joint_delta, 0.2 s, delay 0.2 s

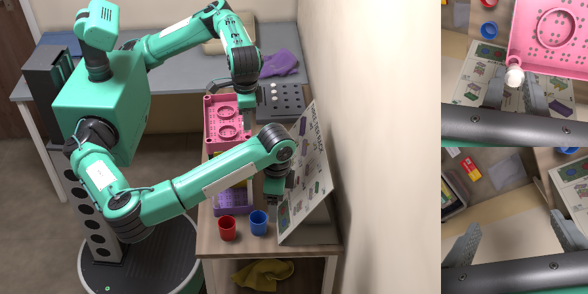R joints 114 52 -96 80 -78 105 -147, 636 -397 338, -1 0 -100, 6 100 0, 88. L joints 120 -5 -90 66 119 -99 85, 538 -152 401, 0 1 -100, -19 98 1, 23. Torso joints 567. Base. Camera 677 -1195 1269, -15 72 -67, 99 15 -7

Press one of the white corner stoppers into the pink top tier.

R500501500500500500500500 L493501498510495510506477 B500500500
